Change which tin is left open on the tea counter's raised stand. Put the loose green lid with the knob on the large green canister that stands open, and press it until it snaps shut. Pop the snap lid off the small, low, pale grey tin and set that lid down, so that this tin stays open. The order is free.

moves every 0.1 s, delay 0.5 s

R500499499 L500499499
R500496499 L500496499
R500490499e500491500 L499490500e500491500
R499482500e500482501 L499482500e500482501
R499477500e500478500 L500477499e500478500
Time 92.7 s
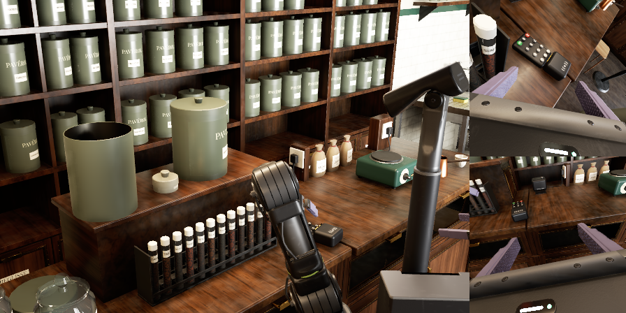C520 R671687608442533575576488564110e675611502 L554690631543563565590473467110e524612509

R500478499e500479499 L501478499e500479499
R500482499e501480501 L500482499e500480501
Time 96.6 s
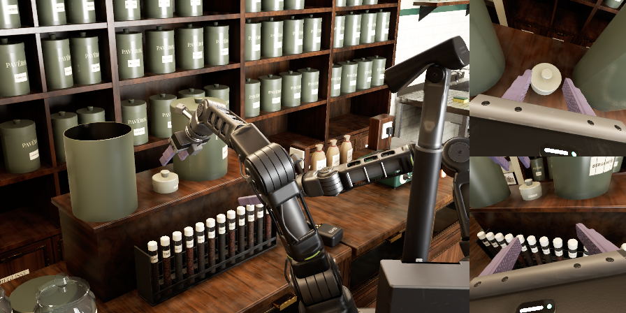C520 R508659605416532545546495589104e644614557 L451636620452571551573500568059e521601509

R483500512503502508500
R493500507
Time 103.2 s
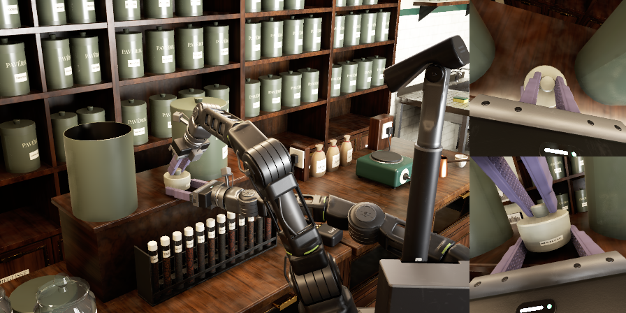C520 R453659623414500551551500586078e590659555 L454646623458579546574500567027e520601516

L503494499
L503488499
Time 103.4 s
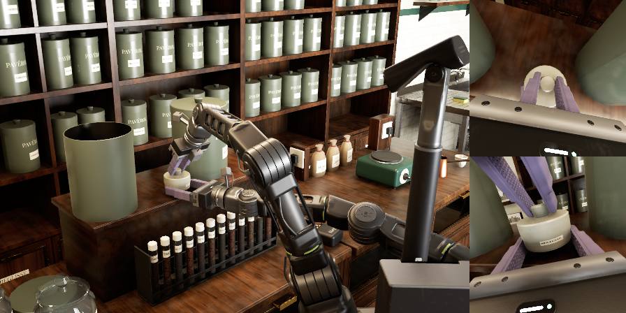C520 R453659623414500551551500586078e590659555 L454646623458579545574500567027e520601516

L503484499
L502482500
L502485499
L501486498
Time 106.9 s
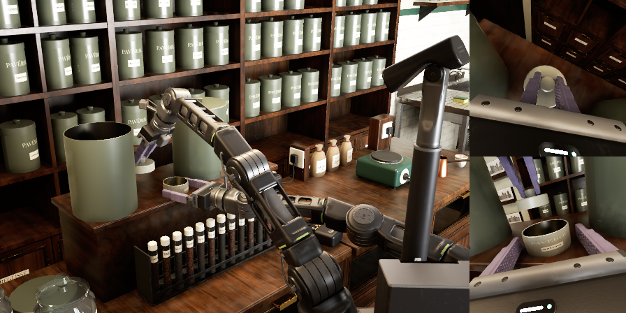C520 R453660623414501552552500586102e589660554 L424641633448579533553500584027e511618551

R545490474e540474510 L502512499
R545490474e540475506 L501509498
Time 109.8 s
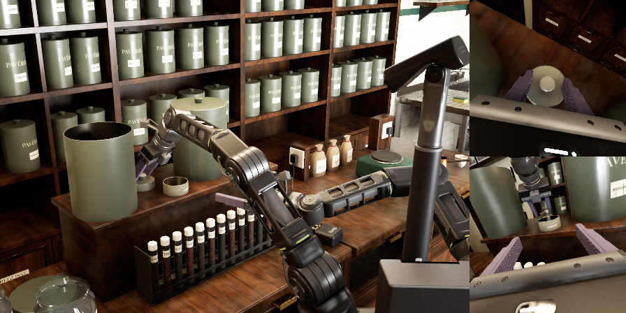C520 R495653598414500551551500586102e636634573 L423654633448579532553500585055e510614544

L526465458500498513500
R501499498 L522473451500500510500
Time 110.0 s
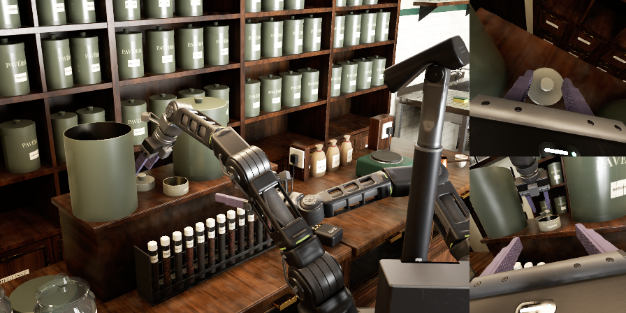C520 R495653598414500551551500586102e636634573 L425647632445577532552502585055e511613544

L516480446501501508500
L509487444501503506500
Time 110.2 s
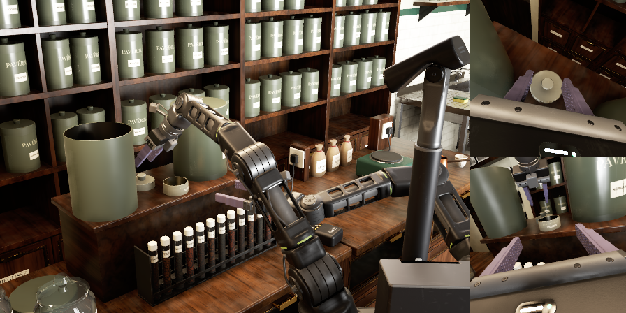C520 R495653598414500551551500586102e636634573 L428639629437572529548508587055e515609540

L503493442501503505500
L496499441500504503500
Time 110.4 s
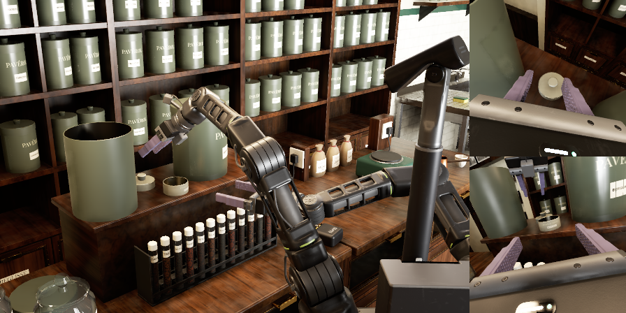C520 R495652598414500551551500586102e636634573 L434629623428564526544514589055e519603530

L491505443500505502500
L483512447500505501500
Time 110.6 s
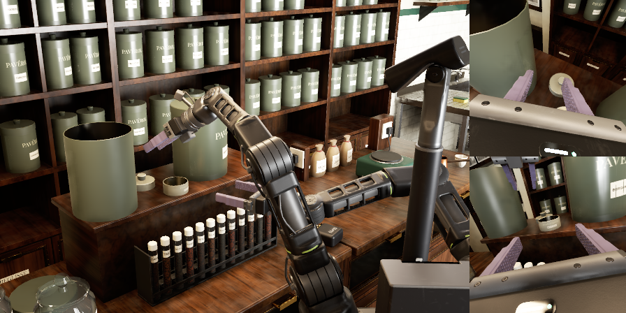C520 R495652598414500551551500586102e636634573 L438623612423558527543517589055e522600516

L476518451499506501500
L470522458499507501500
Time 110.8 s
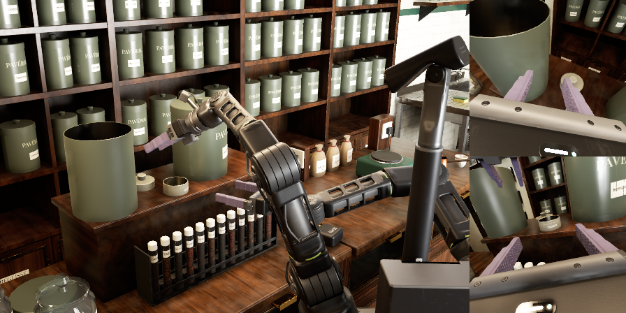C520 R495652598414500551551500586102e636634573 L440620600420553529544518588055e525600502

L465525463500507501500
L461526468500506501500
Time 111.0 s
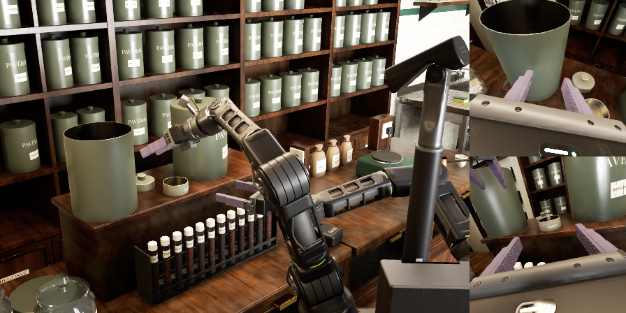C520 R495652598414500551551500586102e636634573 L439620587420550532546519587055e528601489

L459527471499505501500
L457528474499503502500
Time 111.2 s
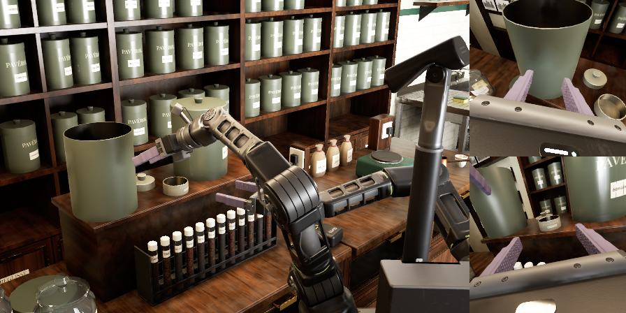C520 R495652598414500551551500586102e636634573 L435622575420549535550519585055e530605478

L456529477499502503500
L456529481499502503500
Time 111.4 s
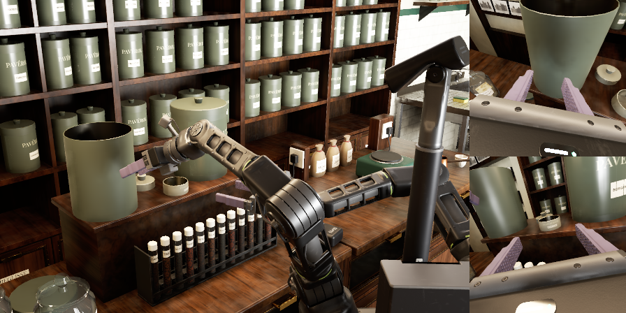C520 R495652598414500551551500586102e636634573 L428628566422549539554520582055e530609471

L455531485498501502500
L455533490498500502500
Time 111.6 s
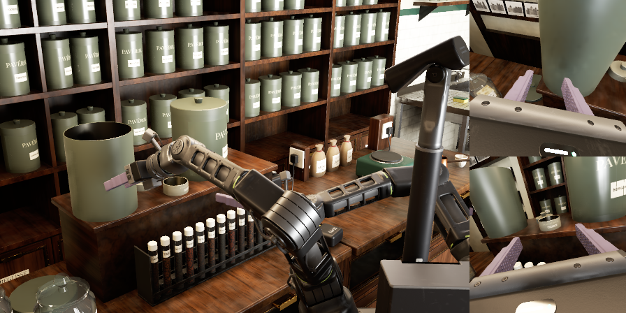C520 R495652598414500551551500586102e636634573 L419634559424548543558521579055e528613467

L456534495497500502500
L457536500496499502500
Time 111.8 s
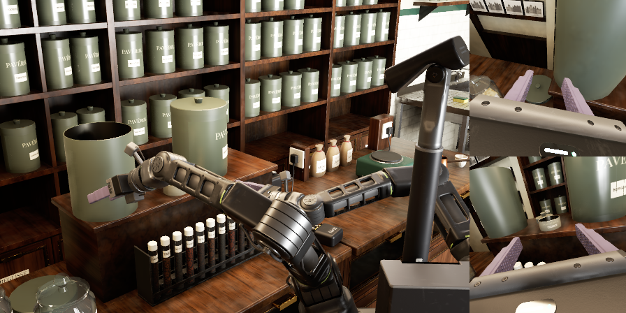C520 R495652598414500551551500586102e636634573 L410641553425548545560522577055e523616465

L458538505496498501500
L462539511496497500500
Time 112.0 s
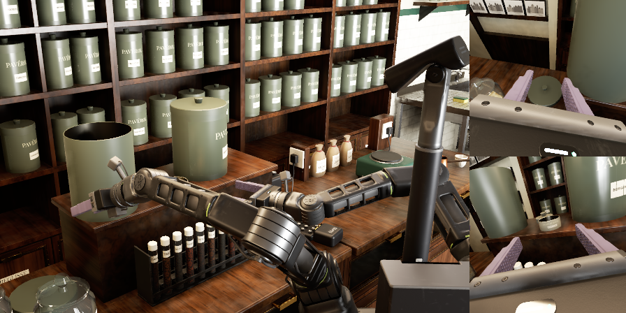C520 R495652598414500551551500586102e636634573 L399648549425547546561524575055e517620465

L466541516496496500500
L472543519497495499500
